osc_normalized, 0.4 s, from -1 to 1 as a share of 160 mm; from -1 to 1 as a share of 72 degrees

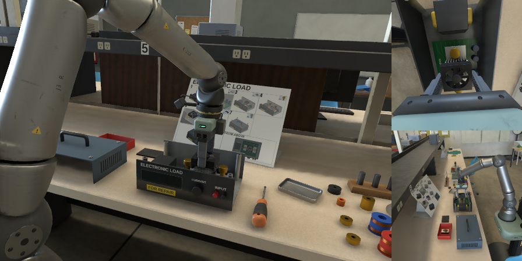R 455 -200 99, 0 0 -100, 100 -1 0, 67. Base. Camera -194 -362 388, 91 28 -30, 31 -95 6

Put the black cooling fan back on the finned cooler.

[0.002, 0.000, -0.056, -0.003, 0.001, -0.003, -0.04, 0.000, 0.000, 0.000]
